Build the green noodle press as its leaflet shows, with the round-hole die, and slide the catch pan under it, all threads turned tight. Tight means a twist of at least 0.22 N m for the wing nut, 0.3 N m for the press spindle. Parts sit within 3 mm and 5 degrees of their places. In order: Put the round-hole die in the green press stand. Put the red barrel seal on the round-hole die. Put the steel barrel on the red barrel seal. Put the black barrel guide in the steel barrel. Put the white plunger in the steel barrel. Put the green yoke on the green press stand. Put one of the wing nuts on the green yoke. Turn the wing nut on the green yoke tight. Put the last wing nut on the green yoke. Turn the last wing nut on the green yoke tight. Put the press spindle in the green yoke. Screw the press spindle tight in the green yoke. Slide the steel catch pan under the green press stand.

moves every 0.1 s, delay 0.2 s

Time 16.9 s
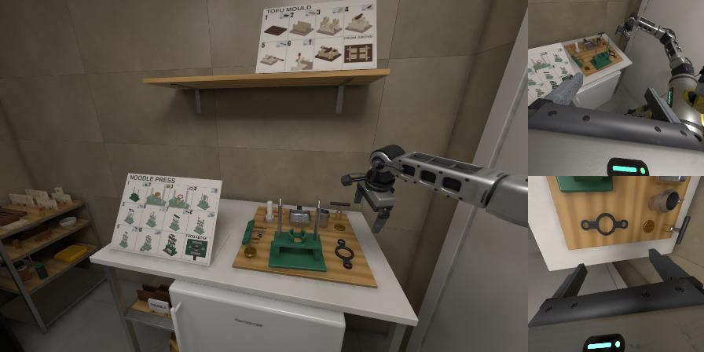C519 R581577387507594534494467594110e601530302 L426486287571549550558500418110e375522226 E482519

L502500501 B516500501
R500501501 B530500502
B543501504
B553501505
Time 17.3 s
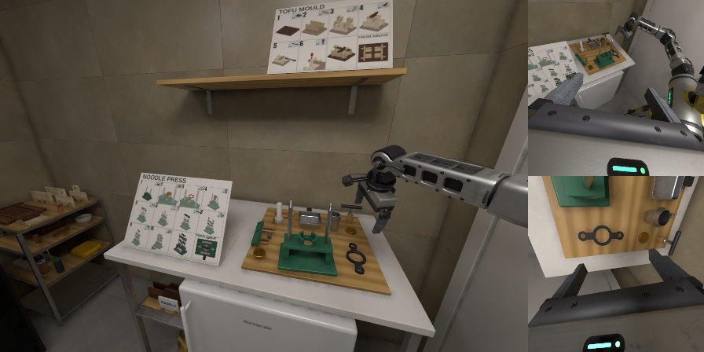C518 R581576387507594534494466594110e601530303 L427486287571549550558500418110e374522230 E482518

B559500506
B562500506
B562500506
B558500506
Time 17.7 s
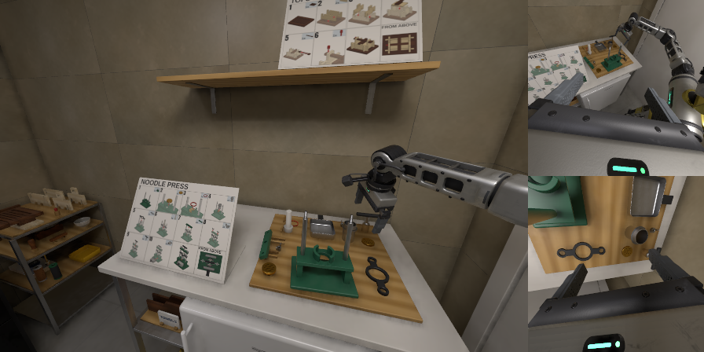C519 R581577387507594534494467594110e602530301 L427486287571549550558500418110e375522227 E482519

B552500506
B542501505
B530501503
B517500501
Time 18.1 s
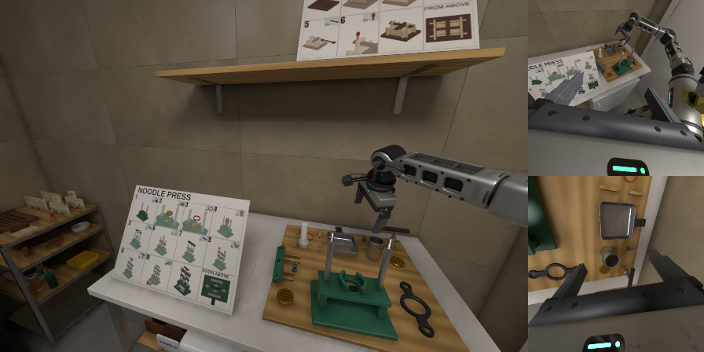C519 R581577386507594534494467594110e602530302 L427486287571549550558500418110e375522229 E482519

hold
hold
hold
hold
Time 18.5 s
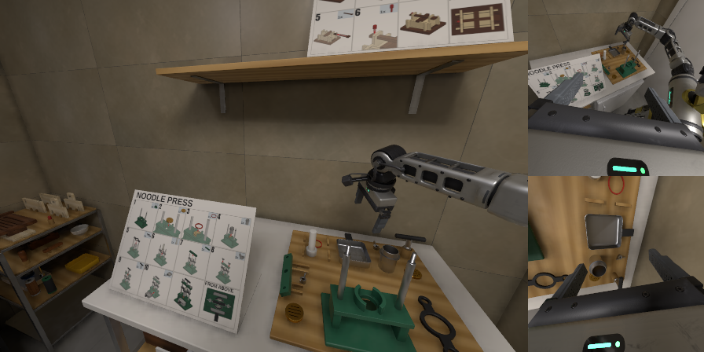C519 R581577386507594534494467594110e602530300 L427486287571549550558500418110e375522227 E482519

hold
hold
hold
hold
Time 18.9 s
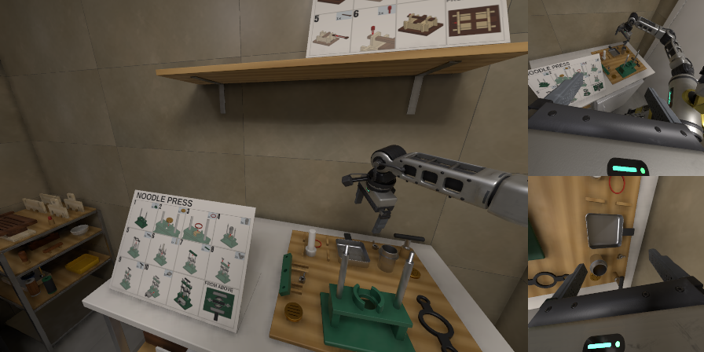C519 R581577387507594534494467594110e602530301 L427486287571549550558500418110e375522227 E482519

hold
E493507
E470530
E441560
E417583
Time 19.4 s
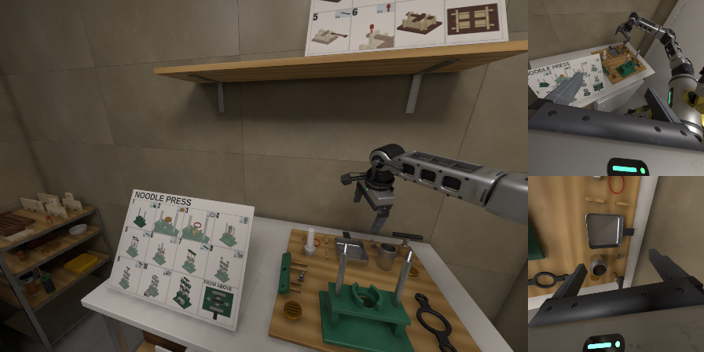C520 R576576389506594534490467594110e600529304 L425485284569549553560500420110e375521223 E480520

E414586
E434566
hold
hold
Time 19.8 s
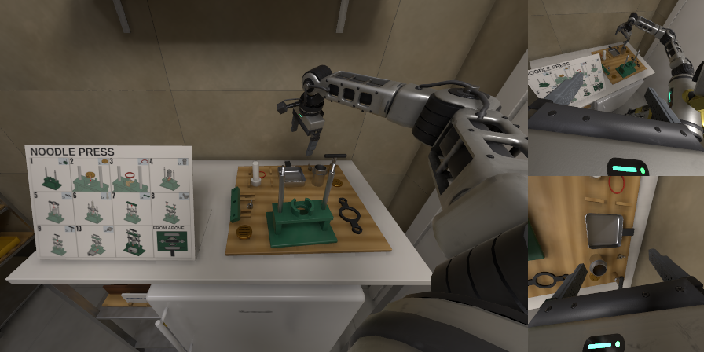C540 R518568408494594534460467585110e569522336 L410478260548549572583500445110e383514186 E461540

hold
hold
hold
hold
R502500500500500500460
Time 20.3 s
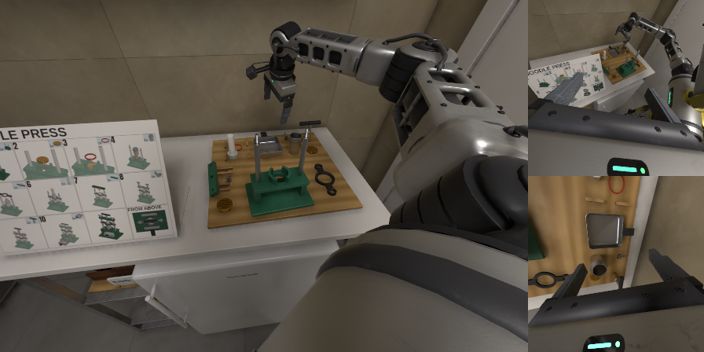C543 R508567410492594534455467583110e563521340 L408476255544549575586500449110e386513180 E458543

R510499500499501500460
R519500500497503500468
R526509500495504501500
R527520500494505501500
R521524500495504500500
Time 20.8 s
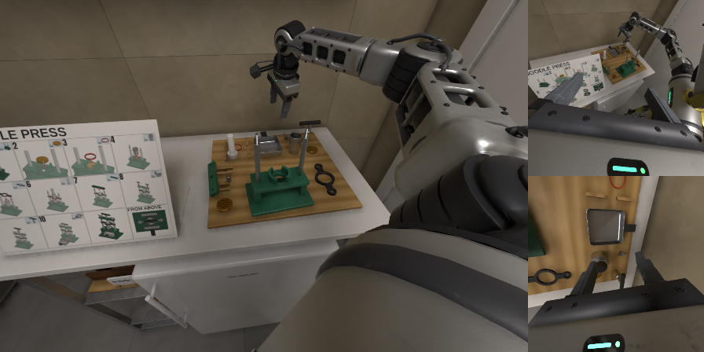C543 R514567410493595531458469585066e566522339 L408476255544549575586500449110e386513180 E458543

R512521499497503500500
R505512500
R502504500
hold
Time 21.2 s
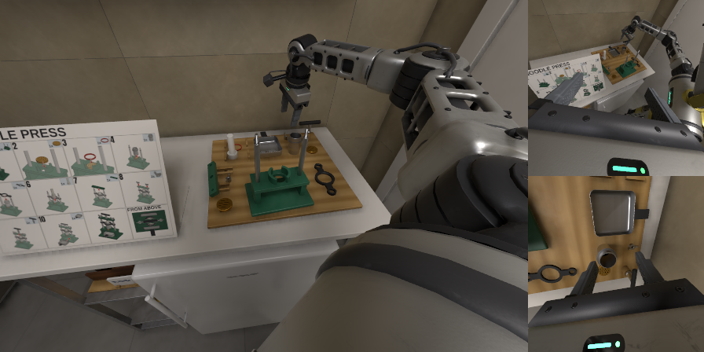C543 R521577410494596526463474589066e568524338 L408476255544549575586500449110e386513180 E458543

hold
B500500505
B500500516
B500500527
R498500500 L499500499 B500500528
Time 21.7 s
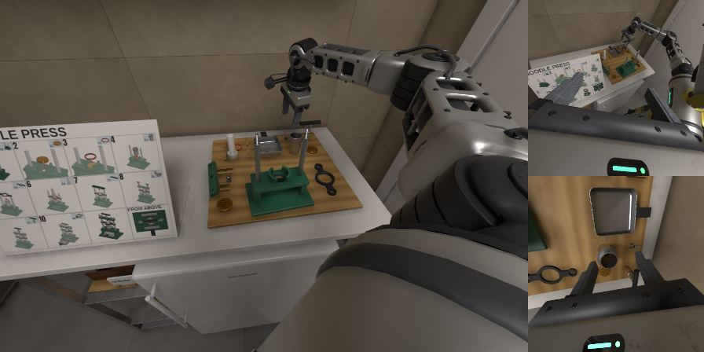C543 R522577410494596526463474589066e567524339 L408476255544549575586500449110e386513179 E458543

B500500516
R501500500
hold
R501500500
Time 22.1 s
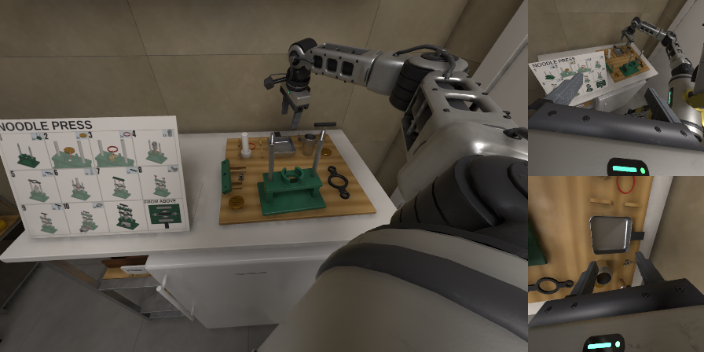C543 R521577410494596526463474589066e569524339 L408476255544549575586500449110e386513180 E458543

hold
hold
hold
R514500499499501500500
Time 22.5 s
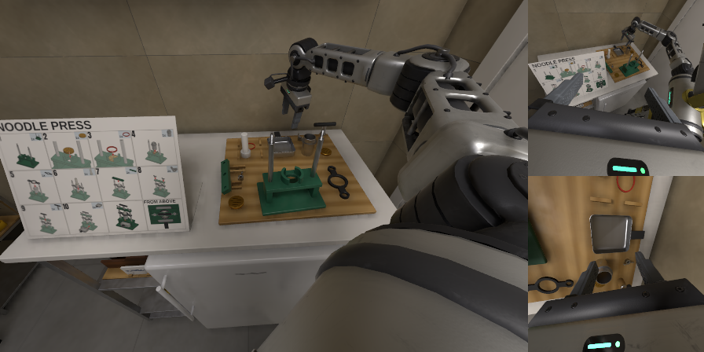C543 R522577410494596526463474589066e569524338 L408476255544549575586500449110e386513180 E458543

R529502498499503499500
R541512499502506498500
R546522502505508498500
R546527503501510499500
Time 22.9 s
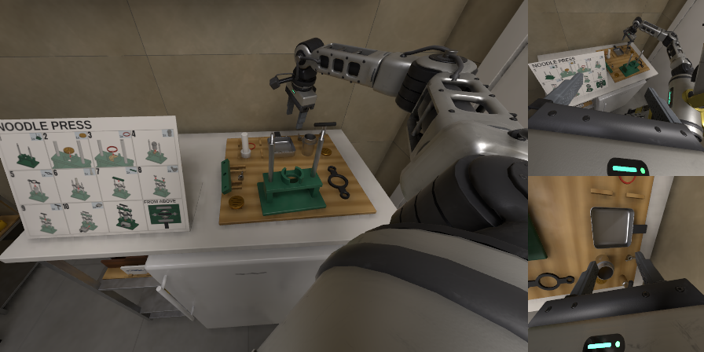C543 R529578409496597525465475590066e575525336 L408476255544549575586500449110e386513180 E458543

R542527502495510501500
R535524500488508501500
R529521498484506501500
R526522498484504501500
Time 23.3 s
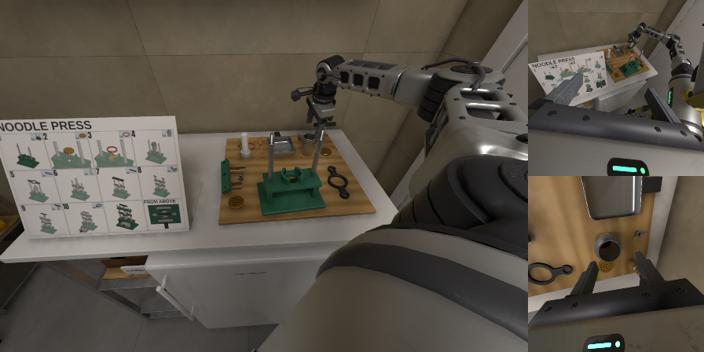C543 R548589410500597523478477595066e578528333 L408476255544549575586500449110e386513180 E458543

R526524498487504500500
R519524499492503500500
R511521500496502500500
R505513500
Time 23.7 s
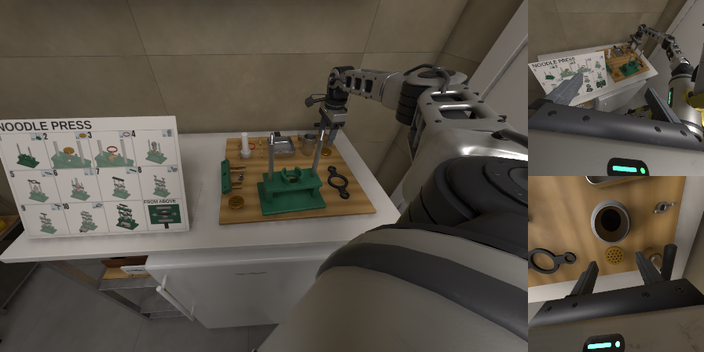C543 R560599409500600502484498599066e569532338 L408476255544549575586500449110e386513180 E458543

hold
hold
hold
R500509500
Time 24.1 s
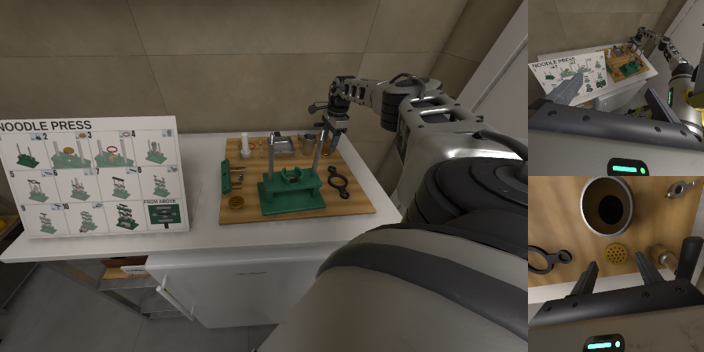C543 R561603410500600500485500599066e567534339 L408476255544549575586500449110e386513180 E458543

R500518500
R499521501
R499516501
R500509500
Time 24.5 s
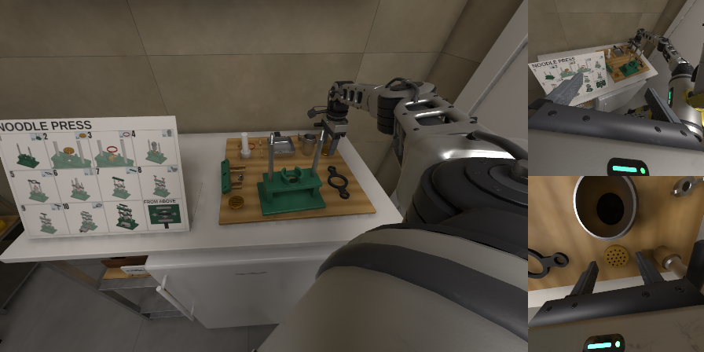C543 R561610410500600500485500599066e564537340 L408476255544549575586500449110e386513180 E458543

hold
hold
R500500500
R500500500500500499460
R500500500500500499460
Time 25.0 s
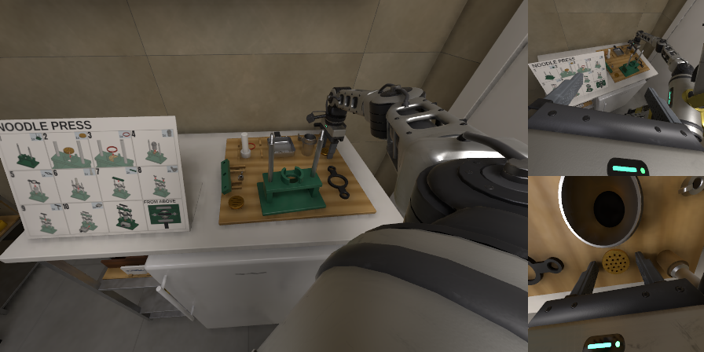C543 R561611410500600500485500599066e563538340 L408476255544549575586500449110e386513180 E458543

R500500500500500500460
R500500500500500500490
R500498499500500500490
R498487494500500500490
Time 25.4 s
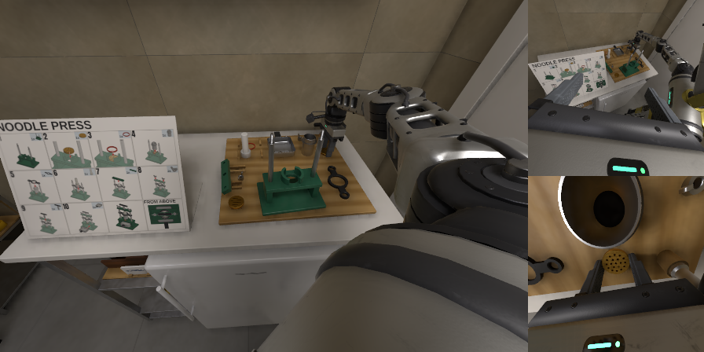C543 R561611410500600500485500599045e563538340 L408476255544549575586500449110e386513180 E458543

R496475487
R493473475
R490476466
R485478461
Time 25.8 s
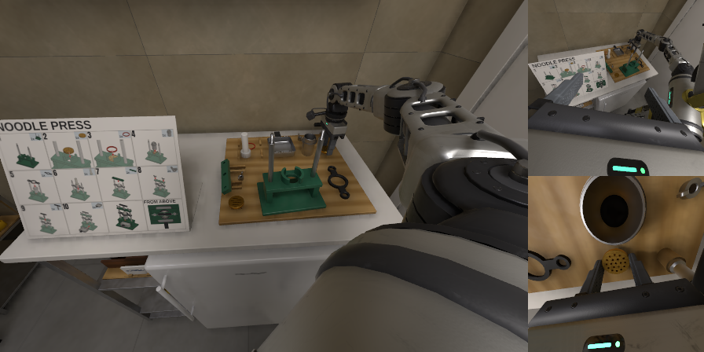C543 R560605406501600501485500599045e575532335 L408476255544549575586500449110e386513180 E458543

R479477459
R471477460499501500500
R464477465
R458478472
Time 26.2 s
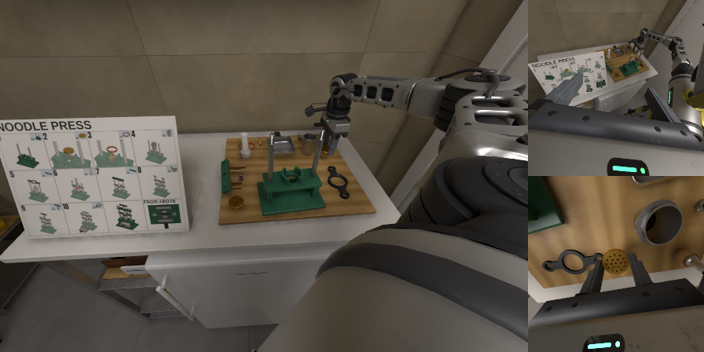C543 R553595389501600501486499599045e588529326 L408476255544549575586500449110e386513180 E458543

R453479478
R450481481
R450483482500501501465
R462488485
